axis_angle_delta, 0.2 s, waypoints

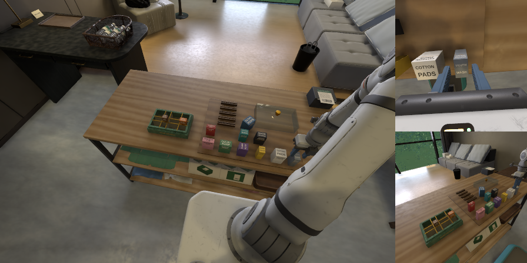R 422 -218 91, 0 0 -100, -1 -100 0, 41. Base. Camera -5 163 770, 56 11 -82, 19 -98 0

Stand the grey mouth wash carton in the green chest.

position: 0.0 0.0 -0.6
base: 0.0 0.0 0.0
